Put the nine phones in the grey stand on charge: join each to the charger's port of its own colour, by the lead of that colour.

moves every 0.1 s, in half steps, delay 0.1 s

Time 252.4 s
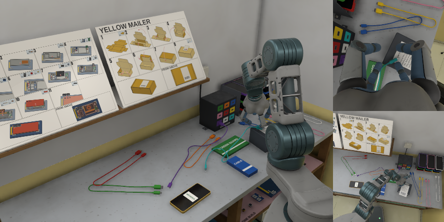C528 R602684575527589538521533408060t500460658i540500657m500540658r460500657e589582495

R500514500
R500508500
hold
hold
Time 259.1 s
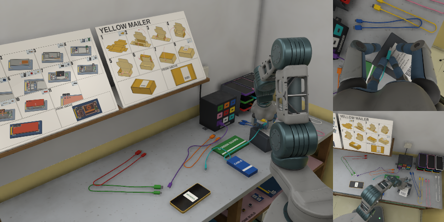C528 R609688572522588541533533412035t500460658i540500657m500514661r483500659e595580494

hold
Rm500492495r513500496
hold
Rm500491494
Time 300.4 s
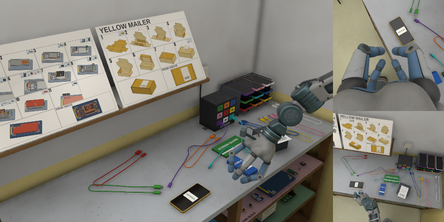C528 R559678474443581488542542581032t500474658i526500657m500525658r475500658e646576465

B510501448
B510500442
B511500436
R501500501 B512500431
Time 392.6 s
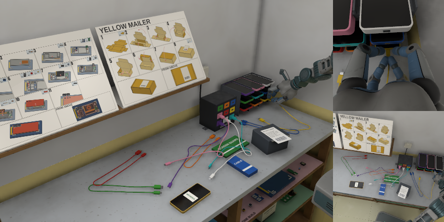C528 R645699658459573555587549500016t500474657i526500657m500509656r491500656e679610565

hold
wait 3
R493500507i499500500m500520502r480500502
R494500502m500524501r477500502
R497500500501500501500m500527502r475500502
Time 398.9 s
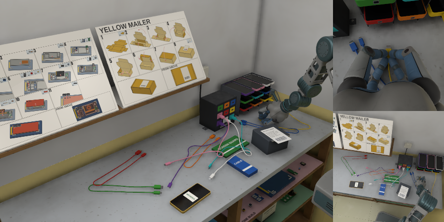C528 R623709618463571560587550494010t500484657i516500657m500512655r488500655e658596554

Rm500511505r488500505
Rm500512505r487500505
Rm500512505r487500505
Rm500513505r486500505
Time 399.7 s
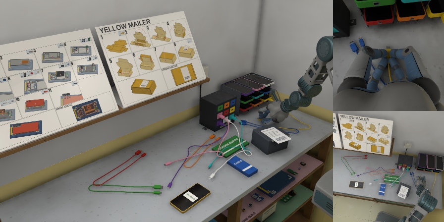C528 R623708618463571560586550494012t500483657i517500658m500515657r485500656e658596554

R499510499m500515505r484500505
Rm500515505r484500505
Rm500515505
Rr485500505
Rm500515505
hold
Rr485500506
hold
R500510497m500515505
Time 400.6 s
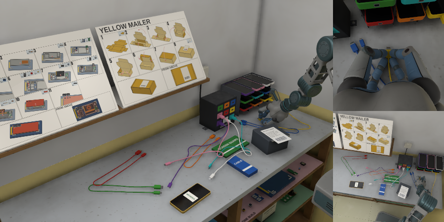C528 R623708619463571560586550494014t500483657i517500658m500517657r483500657e658596553

R500510497
Rr485500505
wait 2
Rt500486500i509500499m500486496r515500495
hold
Ri510500499m500488496r514500495
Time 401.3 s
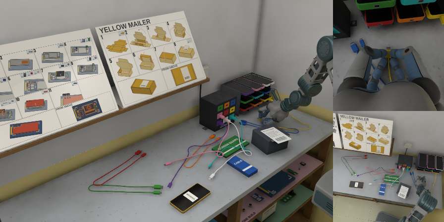C528 R623708619463571560586550494017t500481657i518500657m500517658r483500658e658595553

R500502500i508500500m500494498
Rr508500497
Ri503500501m500493498r509500497
Rm500492497r510500496
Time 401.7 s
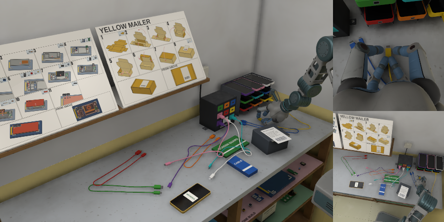C528 R623709618464572560587550493023t500470657i529500657m500511657r489500657e658596553

hold
Rm501492497
Rm501493497r510500496
Rm501493497
Rm501494497
R499500501m501494497r510500496
R496484501m501494498
R489462499499498499500m501494498
R477450489499488499500m501493498r509500496
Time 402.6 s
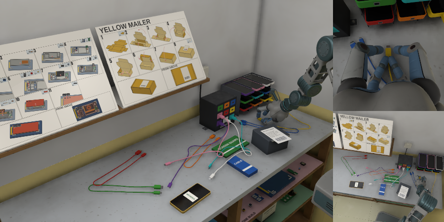C528 R623707618464572559587550493022t500469657i530500658m500511658r490500659e658595552

R465450478499480499500m501493498e514470464
R452452470499476499500m501493498
R445454465497476500500m501493498r509500497
R437460462497482500500
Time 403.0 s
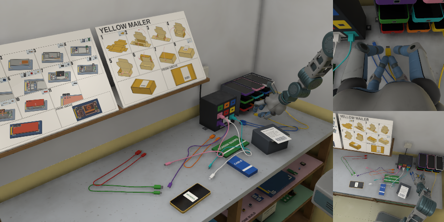C528 R616697614458573554587548504022t500469657i530500658m500511659r490500659e659588545

R433466460499492499500
R432472459499502499500
R433478458500508500500
R441484464500508500500
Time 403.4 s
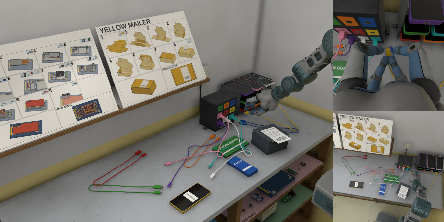C528 R602689606454574550587548509022t500469657i530500658m500511660r490500660e653584536

R451488474500508500500
R468496491
R484504503
R497506505
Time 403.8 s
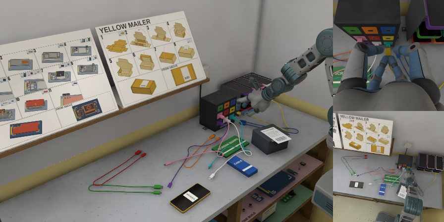C528 R591687600457574552588548505022t500469657i530500658m500511660r490500660e645582530

hold
R499500499
hold
hold
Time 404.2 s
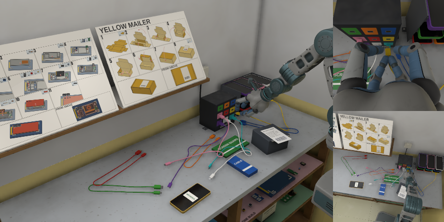C528 R591687601457574552588548505022t500469657i530500658m500511660r490500660e644582530

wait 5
Rm500497497r501500497
Rm500498497r500500498
hold
hold
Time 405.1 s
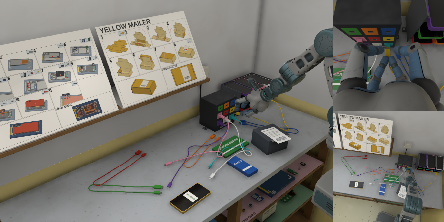C528 R591687601457574552588548505022t500469657i530500658m500510659r489500659e644582530

Rr501500499
hold
Rr501500499
hold
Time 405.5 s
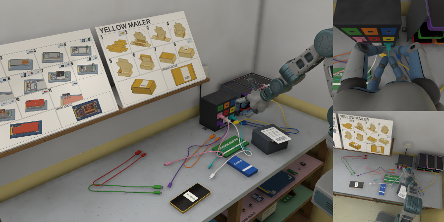C528 R591687601457574552588548505022t500469657i530500658m500510658r488500659e644582530

hold
hold
hold
R520488498500498500500t500505501i495500500m500514500r486500499
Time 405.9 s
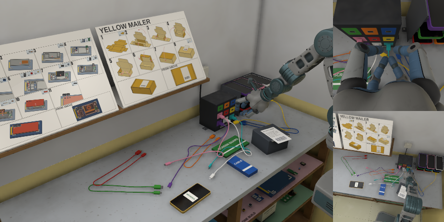C528 R591687601457574552588548505022t500469657i530500658m500511658r488500659e644582530

R541480498499494499500t500505500m500515499
R555486505497484497500i496500500r488500499
R553498515496470498500
R554502519495464497500
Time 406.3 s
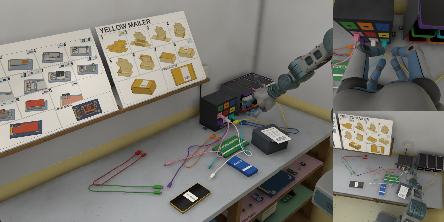C528 R599685601454575548588547512031t500474657i526500658m500524657r475500658e652581530

R557502519496462496500
R556502518496462496500
R554506519496462496500
R546504518497468497500
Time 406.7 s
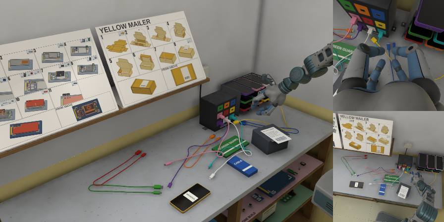C528 R612686605445578529582544537032t500474657i526500658m500525657r474500658e668585540

R535502512499476499500
R519502507499486499500
R511502504499492499500
hold
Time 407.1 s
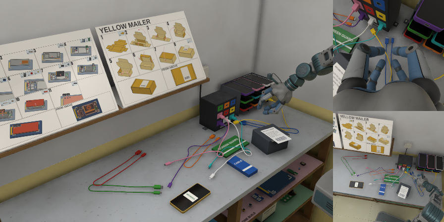C528 R617686607443579522578543546032t500474657i526500658m500525657r474500658e672587544

hold
hold
R489504499500494503500t500504500i495500500m500496500r505500500
R477506499501486504500
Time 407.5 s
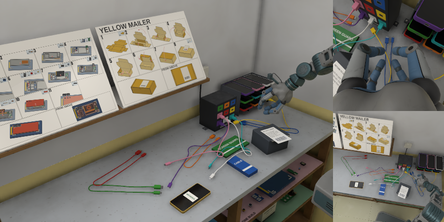C528 R617686607442579521577543547032t500474657i526500658m500525657r474500658e672587544

R466510498502478506500t500504500i495500500m500496500r505500500
R458510497501472507500t500504500i496500500m500496500r504500500
R455512497501470507500t500504498i493500497m500494497r507500497
R455512497501470507500t500515492i477500487m500478488r523500487
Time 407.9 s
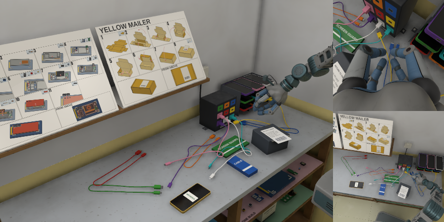C528 R609688606436576511566546560022t500480657i520500658m500521657r480500658e671592550

R455512497499470508500t500504498i492500496m500493497r508500496
R458510497499472508500t500511495i482500490m500483491r518500490
R469508498501480507500t500511495i482500489m500482489r518500489
R480506499501486504500t500506497i490500494m500489494r510500494
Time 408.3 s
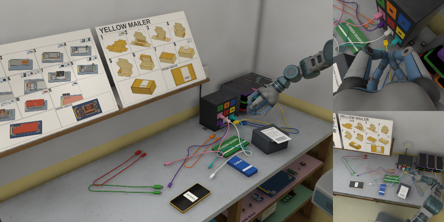C528 R600691605431573497549549572004t500488653i509500652m500511653r491500652e668600558

R489504499500492503500t500493504i508500504m500507504r492500504
R492502499499496501500i511500505m500508505r489500505
R496500498500498500500
hold
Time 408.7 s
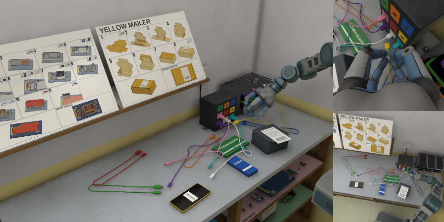C528 R597691605431572493544550575015t500483657i515500656m500516656r485500656e666604561

Ri502500501r498500501
hold
hold
R492512499500498500500
R485524498
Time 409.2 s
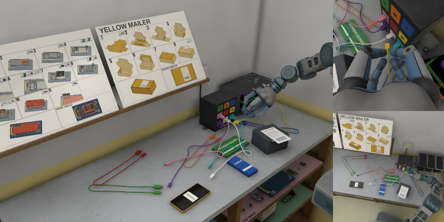C528 R597691605431572493544549575018t500481657i519500657m500519658r481500657e666604561

R480528496500496500500
R486526496
R490522498
R492518499
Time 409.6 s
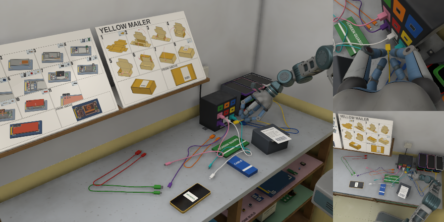C528 R594697604431572492542550576018t500481657i519500657m500519658r481500657e663608563

hold
hold
R501500499
hold
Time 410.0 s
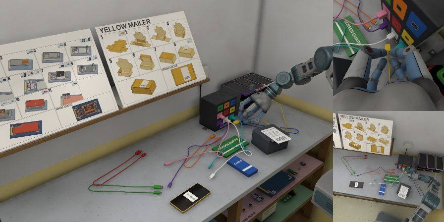C528 R593699604431572492542549576018t500481657i519500657m500519658r481500657e662609564

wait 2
Rt500488500i511500500m500487496r512500497
hold
Ri510500500m500487496r513500497
Rm500491497r510500497
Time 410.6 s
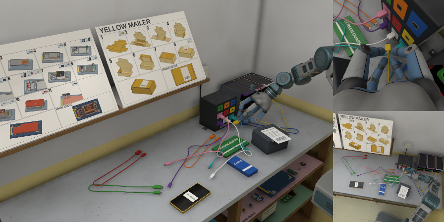C528 R593699604431572492543549576020t500473657i526500657m500513656r487500656e663609564

hold
hold
hold
hold
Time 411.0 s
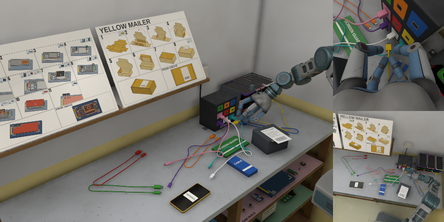C528 R593699604431572492543549576023t500470657i530500657m500512657r488500657e663609564

hold
Rm500488493r512500493
hold
hold
hold
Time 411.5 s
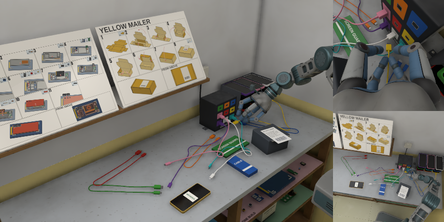C528 R593699604431572492543549576022t500470657i530500657m500511657r489500657e663609564

hold
hold
hold
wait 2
R500496500
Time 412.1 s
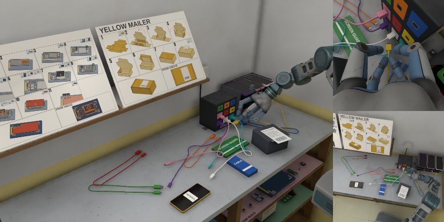C528 R593699604431572492543549576022t500470657i530500657m500511657r489500657e663609564

R500492500
R500488500
R500488500
R500492500
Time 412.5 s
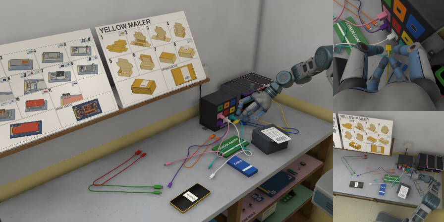C528 R593697604431572492542549576022t500470657i530500657m500511657r489500657e663608563

R500496500
hold
hold
hold
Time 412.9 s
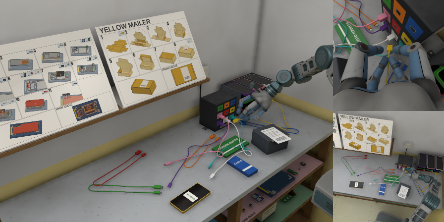C528 R593696604431572492543549576022t500470657i530500657m500511657r489500657e663607563

Rm500485490r515500490
hold
hold
Rm500485490r515500490
hold
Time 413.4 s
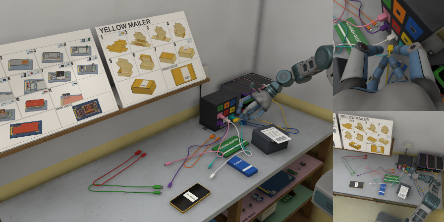C528 R593696604431572492543549576022t500470657i530500657m500510656r489500656e663608563

Rr516500490
Rm500484489r516500489
hold
Rm500484490
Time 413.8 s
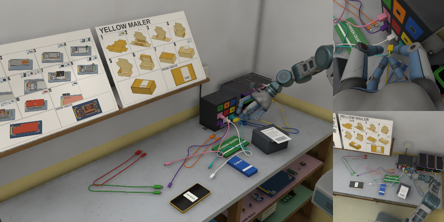C528 R593696604431572492543549576021t500470657i530500657m500510655r490500655e663608563

Rr516500490
hold
hold
Rm500481488r519500488
hold
